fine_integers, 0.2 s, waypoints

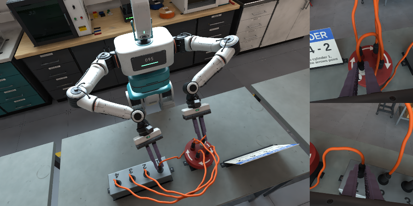R 652 -116 121, 71 11 -69, 16 -99 0, 16. L 606 127 152, 69 0 -73, -2 -100 -1, 16. Base. Camera 970 -152 951, -64 12 -76, 28 96 -9
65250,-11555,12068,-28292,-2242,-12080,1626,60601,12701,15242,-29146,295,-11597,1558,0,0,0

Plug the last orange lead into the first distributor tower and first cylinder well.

65170,-11636,10603,-28398,-2273,-12121,0,60487,12816,13921,-29222,245,-11628,0,-35,0,0
